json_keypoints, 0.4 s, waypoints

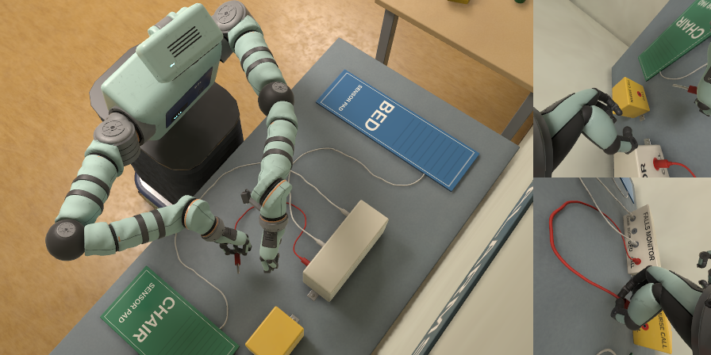R 515 -241 863, 24 -31 -92, 79 61 0, 0, tips 14 31 90, 16 43 92, 5 38 53. L 622 -206 987, 18 9 -98, -44 90 1, 14, tips 14 -21 90, 14 -59 91, 5 -36 62. Base. Camera 887 -441 2280, -29 27 -92, 77 63 -6
{"right": {"points": [486.8, -204.3, 973.5, 507.4, -247.2, 862.9, 523.2, -234.9, 862.9], "thumb": [14.2, 30.7, 89.9], "index": [15.9, 43.2, 91.9], "middle": [5.5, 37.7, 53.0]}, "left": {"points": [600.5, -217.6, 1104.5, 614.4, -191.1, 987.1, 629.3, -221.8, 986.9], "thumb": [14.1, -20.7, 90.4], "index": [14.2, -58.6, 91.4], "middle": [5.5, -36.3, 62.4]}, "base": [0.0, 0.0, 0.000]}

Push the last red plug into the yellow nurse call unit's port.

{"right": {"points": [499.0, -272.2, 973.7, 534.4, -301.8, 862.4, 543.7, -283.7, 862.4], "thumb": [16.4, 41.6, 84.0], "index": [18.9, 31.4, 83.9], "middle": [5.4, 37.7, 52.9]}, "left": {"points": [600.6, -217.3, 1104.4, 614.4, -190.8, 986.9, 629.5, -221.8, 986.8], "thumb": [14.4, -20.5, 90.1], "index": [13.7, -59.1, 91.3], "middle": [5.5, -36.1, 62.3]}}
